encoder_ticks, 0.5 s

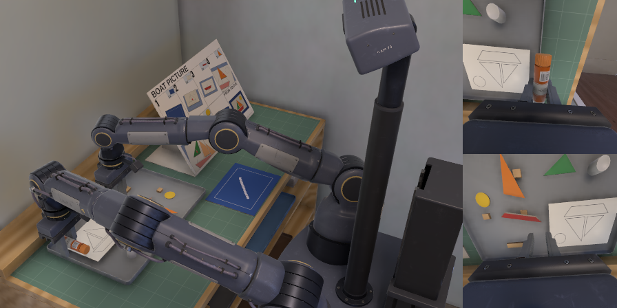R joints -25 75 -12 25 -7 87 22, 650 15 67, 0 0 -100, 0 100 0, 24. L joints 7 57 20 47 -37 81 12, 649 228 66, 0 -1 -100, 0 100 -1, 23. Torso joints 448. Base. Camera -156 877 1053, 37 -71 -60, -89 -45 -1
1765,2906,1914,2330,1964,3042,2298,24,2123,2702,2280,2584,1624,2969,2189,23,448,0,0,2048

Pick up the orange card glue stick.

1768,2903,1913,2356,1963,3018,2297,24,2121,2713,2276,2583,1620,2963,2192,0,448,0,0,2048
